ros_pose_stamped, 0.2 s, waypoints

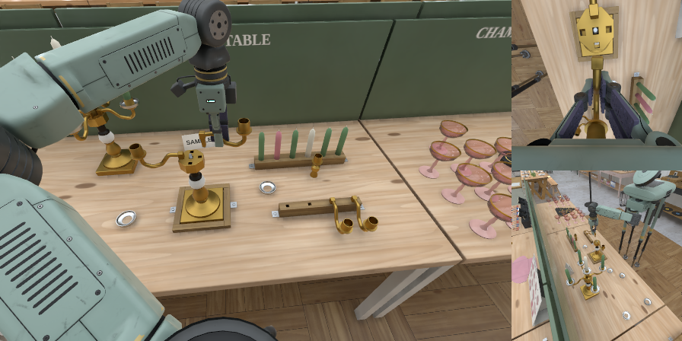R 696 -113 1010, 1 1 -100, 93 -36 0, 10. Base. Camera 232 -29 1352, 67 -26 -70, -36 -93 0
pose: {position: {x: 0.6958, y: -0.1134, z: 1.0100}, orientation: {x: -0.824, y: -0.566, z: -0.005, w: 0.002}}
gripper: {position: 0.0096}
base: {forward: 0.0000, left: 0.0000, turn_left: 0.000}

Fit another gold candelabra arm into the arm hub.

pose: {position: {x: 0.7069, y: -0.0984, z: 0.9930}, orientation: {x: -0.796, y: -0.605, z: -0.005, w: 0.002}}
gripper: {position: 0.0000}
